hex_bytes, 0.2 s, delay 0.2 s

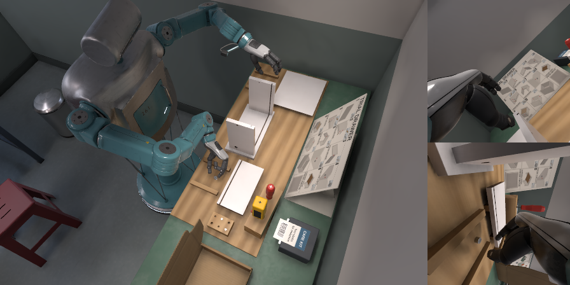R -114 1105 524, -32 71 -63, 89 0 -45, 15, tips 15 25 125, 15 68 126, 6 43 74. L 127 868 845, 40 87 -30, -69 50 52, 66, tips 15 -6 125, 21 -87 125, 4 -87 125. Base. Camera 1172, -9 85 52, 99 11 0

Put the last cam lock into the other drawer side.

8C37FF88F800800800D6A8008008008008008008008008008008008008008008004FA800800800800800800800800800800800800
